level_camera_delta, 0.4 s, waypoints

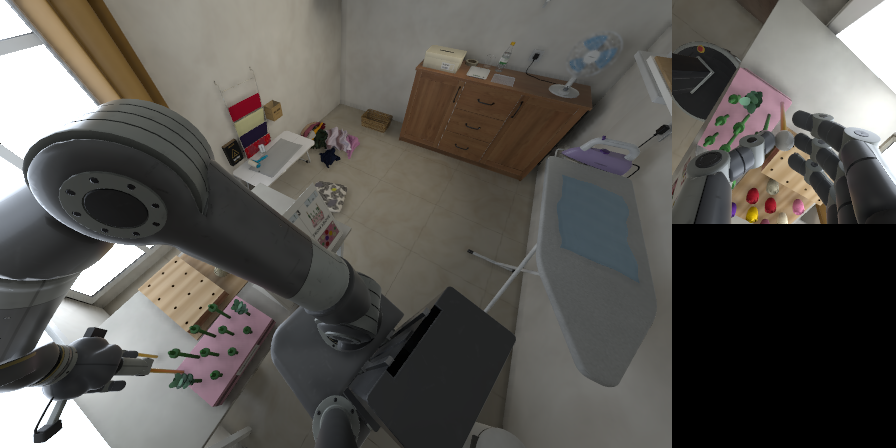R -482 630 19, -3 100 -1, -100 -3 -5, 22, tips 0 -23 175, 30 18 177, 0 22 178, -30 17 177. Base. Camera 1695, 0 82 57, 100 0 0

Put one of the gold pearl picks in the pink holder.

R499506500500500500485t500503499i500499500m500496499r500500500 B500500500
